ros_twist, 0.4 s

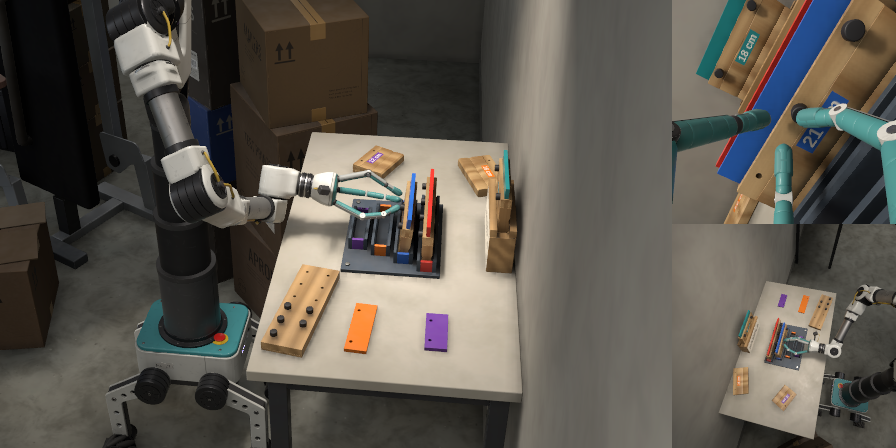R 571 -116 101, 99 0 -11, -11 0 -99, 25, tips 0 -19 200, 16 9 201, -17 9 200. Base. Camera 674 -2067 1381, -10 82 -57, 99 13 0

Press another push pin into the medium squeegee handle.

twist: {linear: {x: -0.097, y: -0.065, z: 0.023}, angular: {x: 0.00, y: 0.74, z: -0.01}}
gripper: {position: 0.028}
thumb: {thumb_x: 0.000, thumb_y: 0.000, thumb_z: 0.000}
index: {index_x: -0.002, index_y: -0.002, index_z: -0.004}
middle: {middle_x: 0.000, middle_y: 0.000, middle_z: 0.000}
cmd_vel: {linear: {x: 0.002, y: 0.001}, angular: {z: 0.002}}
